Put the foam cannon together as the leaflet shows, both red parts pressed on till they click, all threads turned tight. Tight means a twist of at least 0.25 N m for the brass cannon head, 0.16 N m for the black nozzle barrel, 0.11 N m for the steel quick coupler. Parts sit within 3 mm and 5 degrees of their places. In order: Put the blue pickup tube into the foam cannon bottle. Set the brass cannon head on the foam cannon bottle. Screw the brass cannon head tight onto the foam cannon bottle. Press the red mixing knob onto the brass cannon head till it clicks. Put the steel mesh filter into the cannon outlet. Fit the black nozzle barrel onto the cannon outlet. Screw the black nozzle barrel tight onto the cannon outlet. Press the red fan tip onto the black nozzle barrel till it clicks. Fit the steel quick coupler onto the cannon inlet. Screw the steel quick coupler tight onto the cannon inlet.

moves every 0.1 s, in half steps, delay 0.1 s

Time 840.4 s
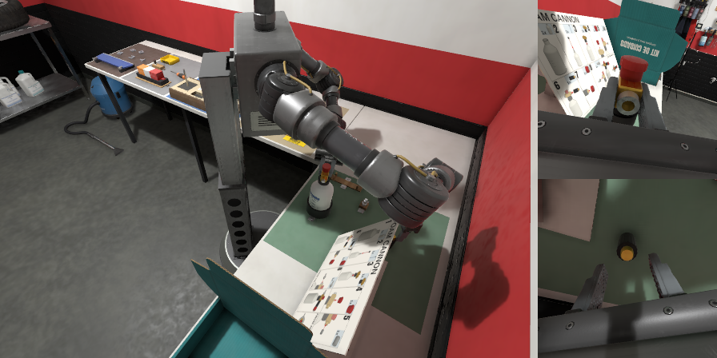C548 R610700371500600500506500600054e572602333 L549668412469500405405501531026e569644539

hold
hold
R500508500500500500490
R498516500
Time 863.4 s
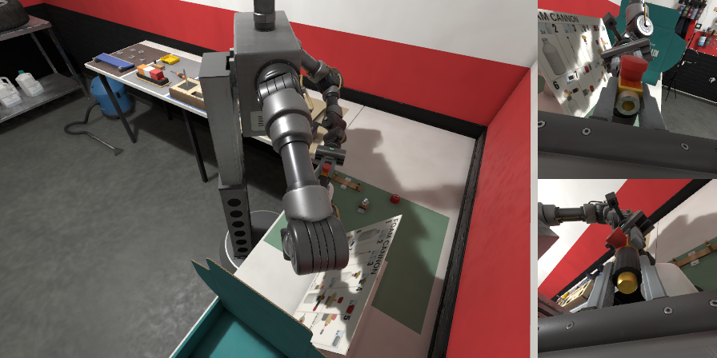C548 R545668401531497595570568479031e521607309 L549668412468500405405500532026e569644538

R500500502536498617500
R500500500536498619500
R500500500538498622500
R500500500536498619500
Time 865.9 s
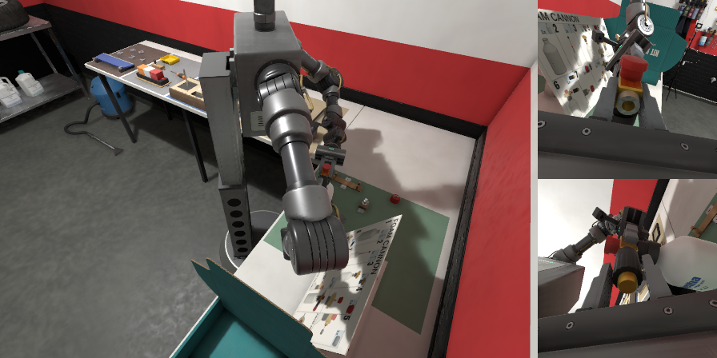C548 R545668401531498595561577481038e521607308 L549668412468500405405500532026e569644539

R500500502462502380500
R500500502462502380500
R500500500462502382500
R500500500462504380500
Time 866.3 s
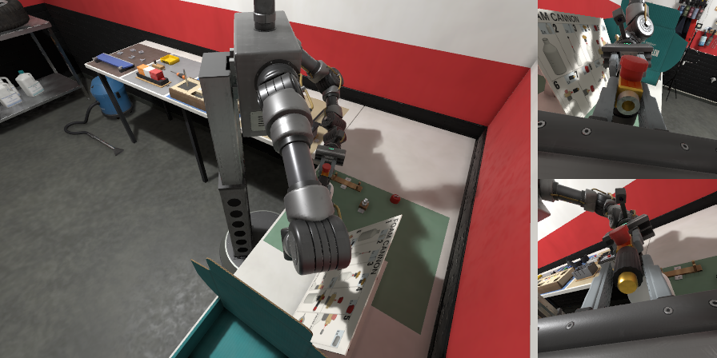C548 R545668401531497595595501469038e522607309 L549668412468500405405500532026e569644539

R500500500462504380500
R500500502460502380500
R500498502460502380500
R500498500460502380500e508496501
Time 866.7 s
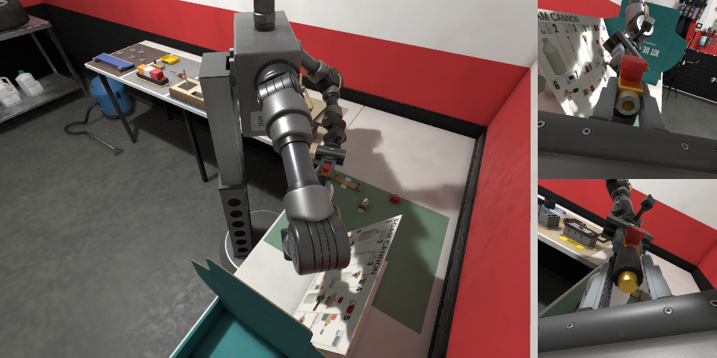C548 R545668401531498595561424479038e522607309 L549668412468500405405500532026e569644539

R500500500462502382500
R500500500462502380500
R500500502462502378500
R500498502462504380500
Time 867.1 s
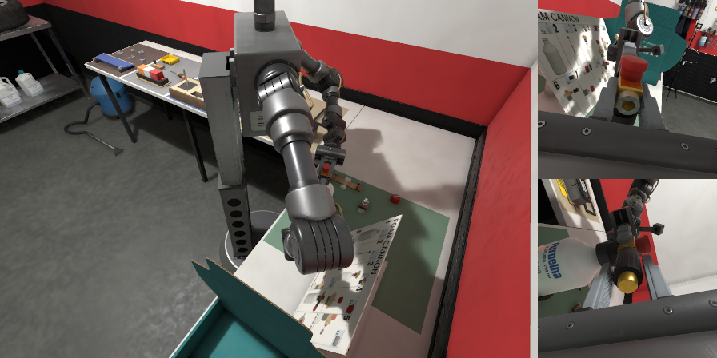C548 R545668401531498595484401503038e523607309 L549668412468500405405500532026e569644539

R500498502462504380500
R498498500462502382500
R498500500462502382500
R500500500470502405488
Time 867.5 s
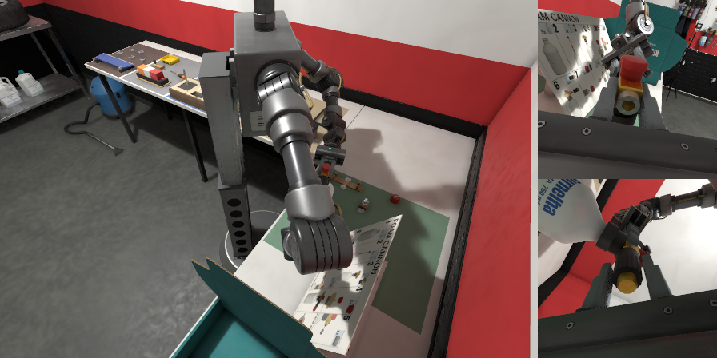C548 R545668401531498595418449526038e522606309 L549668412468500405405500532026e569644539

R500500502484500449500
hold
hold
hold
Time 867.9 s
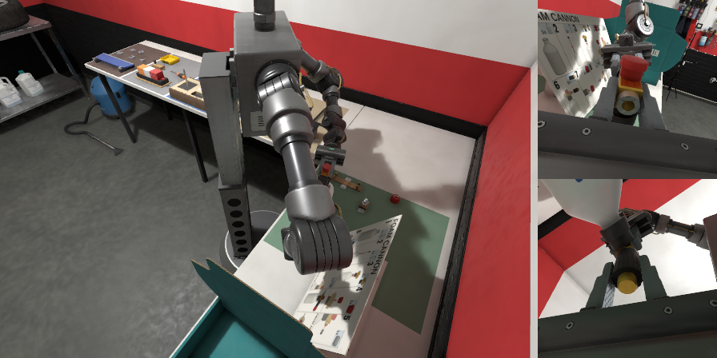C548 R545668401531498595409471529031e522607309 L549668412469500405405500531026e569644539

hold
R500500500508500525500
R500500500522500570500
R500500500534498603500e504500500
R500500500537498615500
R500500502536498619500
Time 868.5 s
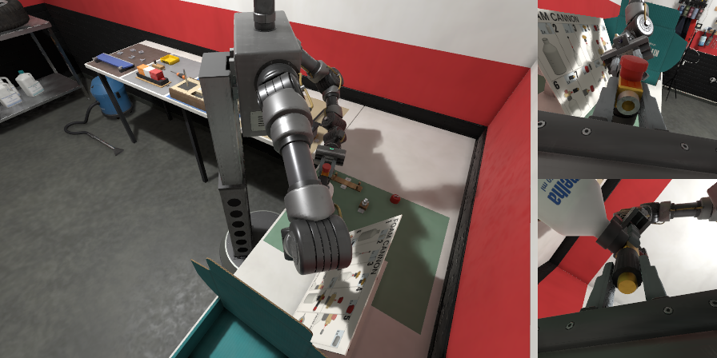C548 R545668401531498595435426519031e523607309 L549668412468501405405500532026e569644538

R500500502536498619500
R500500500538500622500
R500502500536500621500
R500502500536498621500
